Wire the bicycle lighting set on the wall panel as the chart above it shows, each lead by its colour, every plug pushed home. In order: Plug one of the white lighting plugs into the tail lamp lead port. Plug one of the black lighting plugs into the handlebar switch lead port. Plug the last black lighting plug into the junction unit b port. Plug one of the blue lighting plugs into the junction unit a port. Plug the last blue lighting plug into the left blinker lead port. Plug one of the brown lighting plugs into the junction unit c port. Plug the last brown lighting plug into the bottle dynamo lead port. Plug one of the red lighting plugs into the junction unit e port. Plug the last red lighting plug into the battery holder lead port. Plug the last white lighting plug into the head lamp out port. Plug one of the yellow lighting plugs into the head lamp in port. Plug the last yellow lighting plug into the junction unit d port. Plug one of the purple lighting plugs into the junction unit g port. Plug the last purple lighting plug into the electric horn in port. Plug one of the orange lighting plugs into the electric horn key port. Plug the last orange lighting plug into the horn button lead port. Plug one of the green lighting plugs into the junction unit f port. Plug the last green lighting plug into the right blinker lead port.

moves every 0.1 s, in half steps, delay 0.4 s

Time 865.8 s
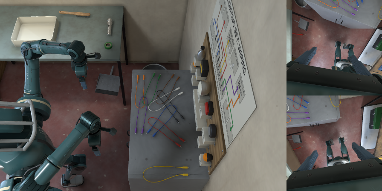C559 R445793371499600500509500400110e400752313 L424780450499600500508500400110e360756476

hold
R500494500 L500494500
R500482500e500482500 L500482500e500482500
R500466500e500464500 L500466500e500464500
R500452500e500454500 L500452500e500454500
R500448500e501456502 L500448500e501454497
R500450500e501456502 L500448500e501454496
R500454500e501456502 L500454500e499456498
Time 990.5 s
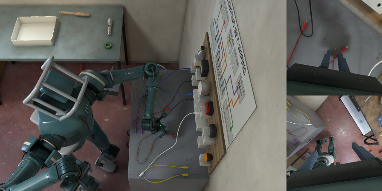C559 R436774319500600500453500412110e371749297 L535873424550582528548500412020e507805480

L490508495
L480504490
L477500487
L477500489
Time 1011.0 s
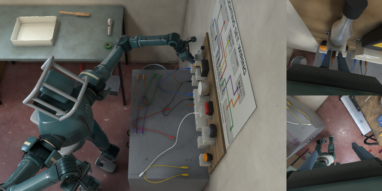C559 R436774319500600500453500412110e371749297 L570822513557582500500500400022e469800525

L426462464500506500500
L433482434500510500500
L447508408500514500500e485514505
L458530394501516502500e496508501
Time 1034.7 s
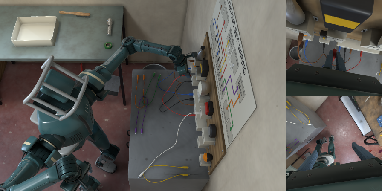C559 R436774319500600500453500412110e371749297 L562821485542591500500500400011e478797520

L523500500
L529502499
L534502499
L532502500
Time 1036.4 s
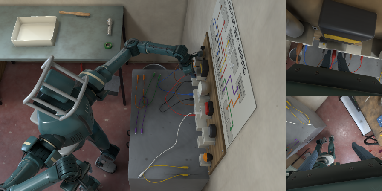C559 R436774319500600500453500412110e371749297 L569822487542591500500500400022e483798516

L419484418499546498500
L432506392499558498500
L440524379499566498500
L443530376497568497503
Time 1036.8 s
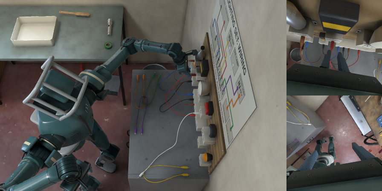C559 R436774319499600500453500412110e371749297 L557814481543590496490500401022e477797520

L443534376497568497500
L443536376495566498500
L442542378496566499500
Re500500500 L443544382496566499500e536502471
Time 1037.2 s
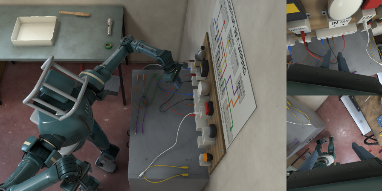C559 R436774319499600500453500412110e371749297 L546816461540589479453501412022e476797521

L442546385495564498500
L443546388493562498500
L444552390494562500500
L444554392494562500500
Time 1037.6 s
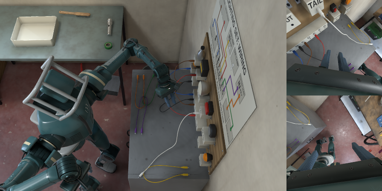C559 R436774319499600500453499412110e371749297 L535824435528588461418500443025e481798517

L445558394496562499500
L446560396496560499500
L447562400494558500500e546528412
L447562402494556502503
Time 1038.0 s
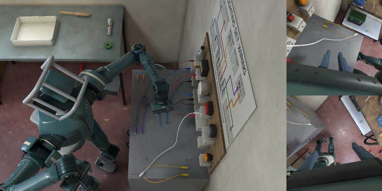C559 R436774319500600500453499412110e371749297 L524834411507586449401500485025e491800508

L449564405496556501500
L449568405496554501500
L449570412496546499500
L448568423496536499500
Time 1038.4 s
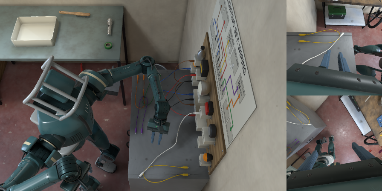C559 R436774319500600500453499412110e371749297 L512849386481584449406499534028e504808486

L456556439498522501500
L464542455500512500500
L478526472e498508469
L489516485e499500485
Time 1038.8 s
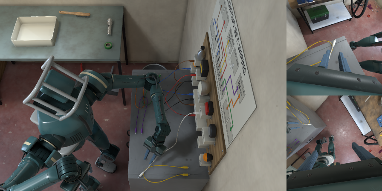C559 R436774319500600500453499412110e371749297 L503862369464582455421499562028e508816469

L496506495
hold
hold
hold
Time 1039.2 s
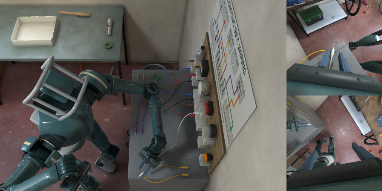C559 R436774319500600500453500412110e371749297 L497870360461582459427499568028e507821457

L489518487500504500495
L480534477498506501500
L483538481
L494528494500502500500
L500520500
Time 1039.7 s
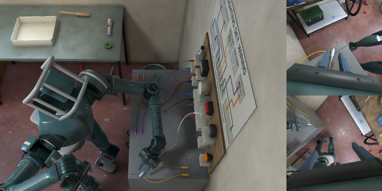C559 R436774319499600500453500412110e371749297 L496871360461582458427499568028e507821457

L501514502
L505508502
L509504508
L512502511
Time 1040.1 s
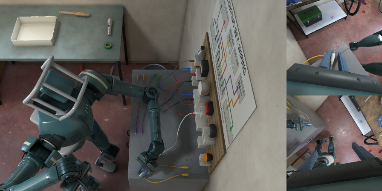C559 R436774319500600500453500412110e371749297 L493878357459582459429499570023e506825452

L512500511
L506502506
L503506503
hold
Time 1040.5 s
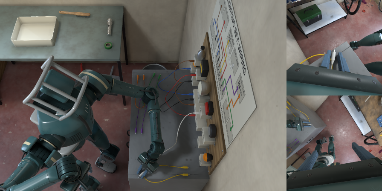C559 R436774319500600500453500412110e371749297 L495880358459582459429499570023e506826454

hold
L500504500500500500477
hold
hold
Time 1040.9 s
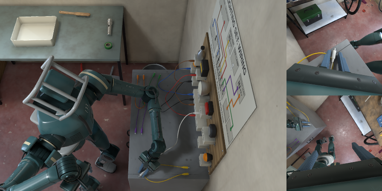C559 R436774319500600500453500412110e371749297 L496880359459582459429500570023e506826454

hold
hold
L499506503502500499500
L499506503
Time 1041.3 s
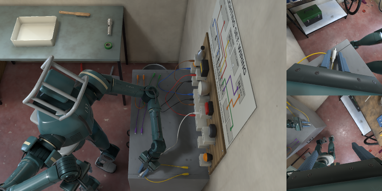C559 R436774319500600500453500412110e371749297 L496880359459581459429500570023e506826454

hold
hold
hold
hold
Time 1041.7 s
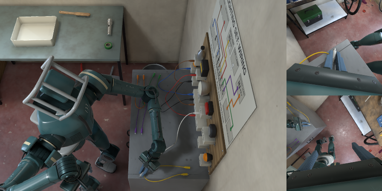C559 R436774319500600500453500412110e371749297 L496880359460582459429500570010e506826454

hold
L505482509503496501500
L513454519503488501500
L523422524500472500500e514456552
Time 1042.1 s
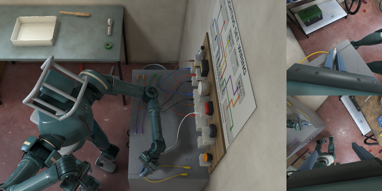C559 R436774319500600500453500412110e371749297 L496880359460582459429500570010e506826454

L527406531500456500500e512446568
L527406537501444502500e507446576
L529414541501438502500
L533426548501436502500
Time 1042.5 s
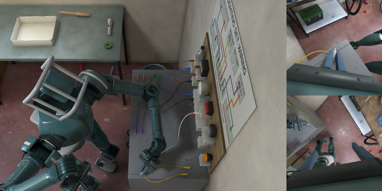C559 R436774319499600500453500412110e371749297 L498874361462582457424499565010e507821460

L538434557499436503500
L543442564499436503500
L546444567501436502500
L547446569503434501500
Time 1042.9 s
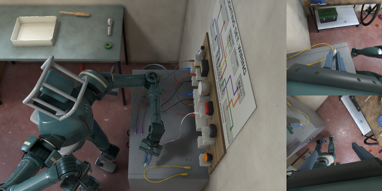C559 R436774319499600500453500412110e371749297 L504854369484582445404500529010e507811475

L545446571501434502500
L546446573501434502500e479466545
L547448575503436501500
L547450577502436499500
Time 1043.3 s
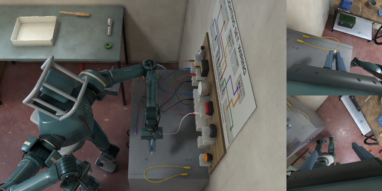C559 R436774319500600500453500412110e371749297 L513842383510582443402500482010e503804490

L549452581500434500500
L551456586500434500500
L551460593501434502500
L552462596503434501500
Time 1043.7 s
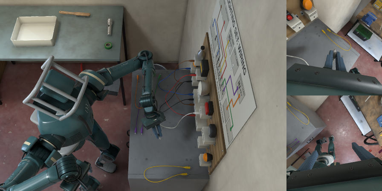C559 R436774319500600500453500412110e371749297 L522830399535582455421500439010e498798498

L557462599502436499500
L566470600502442499500
L575482597500450500500e481492524
L587500580500468500500
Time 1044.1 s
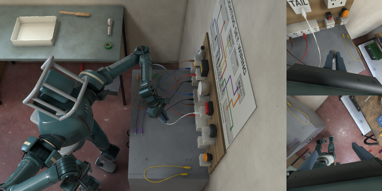C559 R436774319500600500453500412110e371749297 L531821418552582476458499409010e494796504

L594516559500484500500
L585524532502494499500
L570524512
L545516502
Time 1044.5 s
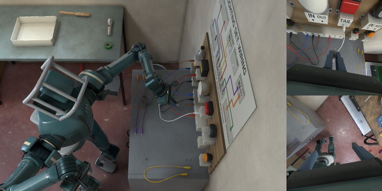C559 R436774319500600500453500412110e371749297 L545816439557582497496500400010e491795508

L523510500
L508504499
hold
hold
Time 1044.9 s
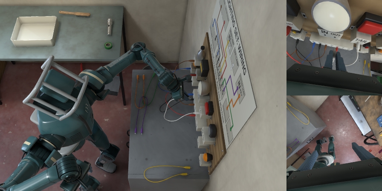C559 R436774319500600500453500412110e371749297 L561820446556583501501500400010e492796507

hold
L499500498
hold
L499500498
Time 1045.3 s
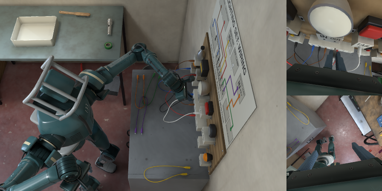C559 R436774319500600500453500412110e371749297 L562821447557582501500500400010e492796506

hold
hold
hold
L511498507
L521498512
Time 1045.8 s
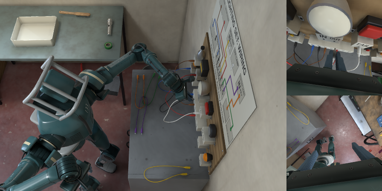C559 R436774319500600500453500412110e371749297 L562821446557582501500500400010e492796506

L524498509
L522500503
L521500499
L523500499
L527500499499500498500
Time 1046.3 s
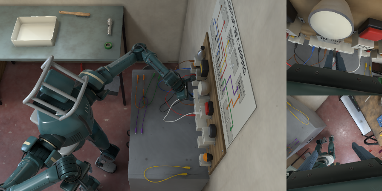C559 R436774319500600500453500412110e371749297 L564821448557582500500500400010e492796506

L531500498
L527500499
hold
hold
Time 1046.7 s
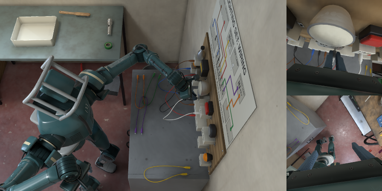C559 R436774319500600500453500412110e371749297 L569821448556583501500501400010e494796504

hold
hold
hold
L510500499
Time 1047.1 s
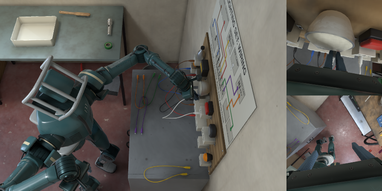C559 R436774319500600500453500412110e371749297 L570821448555583501500500400010e495796503

L502500499499500496512
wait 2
L501500502
L499498503
L485486501
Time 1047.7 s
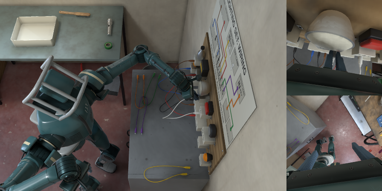C559 R436774319500600500453500412110e371749297 L571821448556583500500500400015e495796503

L468470498
L447456488
L436452473
L445466443502502499500e517482475
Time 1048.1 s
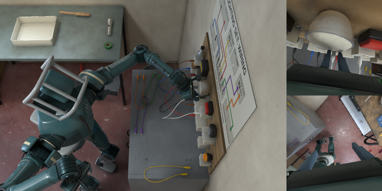C559 R436774319499600500453500412110e371749297 L570821448556583500500500400022e495796504

L463486416500504500500e531484454
L477508400500504500500e538490438
L485522400501504502500e538496432
L487534401e536500426
